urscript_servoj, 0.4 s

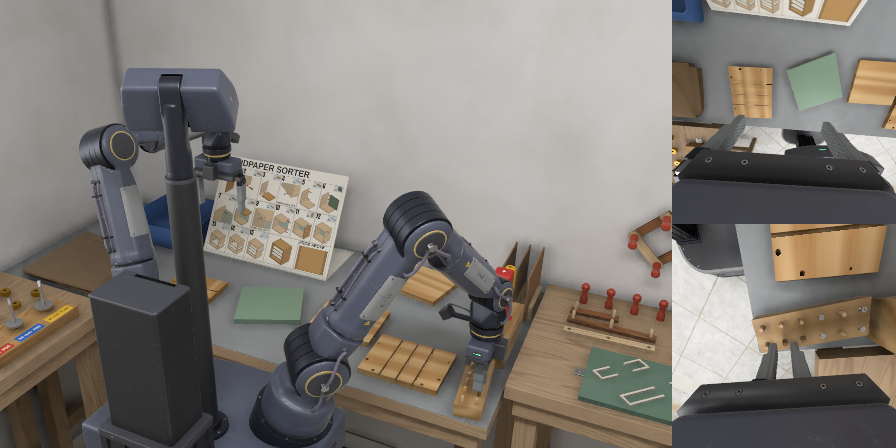R joints 48 13 10 111 -25 47 -113, 319 -454 69, 0 0 -100, 100 0 0, 18. L joints -7 12 -1 82 -20 88 8, 442 262 294, 0 0 -100, 0 -100 0, 110. Torso joints 465. Base. Camera -900 -705 1019, 81 39 -43, 43 -90 0
servoj([0.8459, 0.2215, 0.1815, 1.9336, -0.4306, 0.8170, -1.9715]) # right
rq_move(214) # right
servoj([-0.1289, 0.2163, -0.0090, 1.4367, -0.3455, 1.5343, 0.1408]) # left
rq_move(0) # left
set_torso([0.465])
set_base([0.000, 0.000, 0.0000])

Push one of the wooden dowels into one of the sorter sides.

servoj([0.8438, 0.2464, 0.1750, 1.9363, -0.4445, 0.7909, -1.9587]) # right
set_base([0.000, 0.000, 0.0002])
